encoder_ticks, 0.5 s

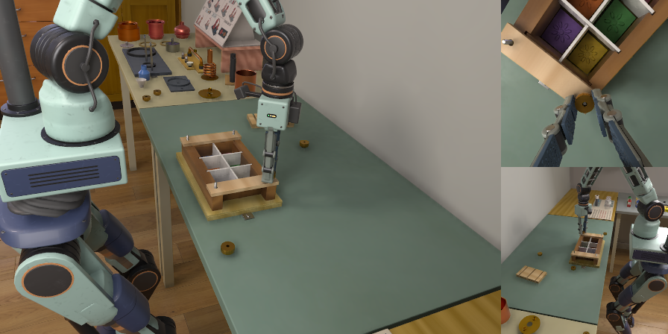R joints -22 31 -45 124 36 39 167, 406 -114 88, 0 0 -100, 58 82 0, 26. Torso joints 372. Base. Camera 39 -813 564, 36 78 -51, 92 -38 6
1801,2402,1532,3456,2455,2490,3945,26,372,0,0,2048

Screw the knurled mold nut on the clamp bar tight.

1800,2401,1530,3456,2453,2492,3947,37,372,0,0,2048
